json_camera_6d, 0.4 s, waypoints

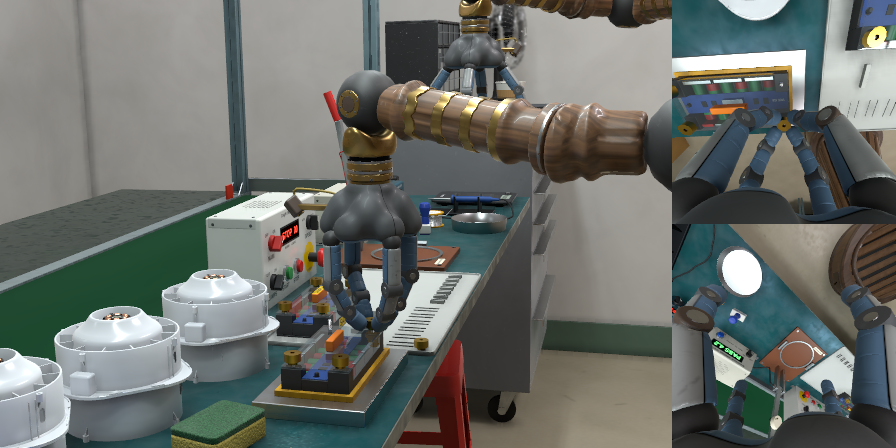R 299 -227 1976, 3 98 18, -32 18 -93, 195, tips 0 -110 179, 109 0 179, 0 109 179, -109 0 179. L 49 121 1230, 3 98 19, -42 -16 89, 19, tips 0 20 179, 19 0 180, 0 -18 180, -18 0 180. Base. Camera 426, -3 -98 -18
{"right": {"position": [0.299, -0.227, 1.976], "rotation": [0.948, 0.032, -0.317, -0.317, 0.184, -0.930], "gripper": 0.195, "thumb": [0.000, -0.110, 0.179], "index": [0.109, 0.000, 0.179], "middle": [0.000, 0.109, 0.179], "ring": [-0.109, 0.000, 0.179]}, "left": {"position": [0.049, 0.121, 1.230], "rotation": [-0.906, 0.102, -0.410, -0.422, -0.157, 0.893], "gripper": 0.019, "thumb": [0.000, 0.020, 0.179], "index": [0.019, 0.000, 0.180], "middle": [0.000, -0.018, 0.180], "ring": [-0.018, 0.000, 0.180]}, "base": [0.000, 0.000, 0.000]}

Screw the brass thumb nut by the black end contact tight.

{"right": {"position": [0.299, -0.227, 1.976], "rotation": [0.948, 0.032, -0.317, -0.317, 0.185, -0.930], "gripper": 0.195, "thumb": [0.000, -0.110, 0.179], "index": [0.109, 0.000, 0.179], "middle": [0.000, 0.109, 0.179], "ring": [-0.109, 0.000, 0.179]}, "left": {"position": [0.049, 0.122, 1.229], "rotation": [-0.944, -0.035, 0.329, 0.330, -0.182, 0.926], "gripper": 0.000, "thumb": [0.000, 0.010, 0.174], "index": [0.003, 0.000, 0.172], "middle": [0.000, -0.003, 0.172], "ring": [-0.003, 0.000, 0.171]}, "base": [0.000, 0.000, 0.000]}
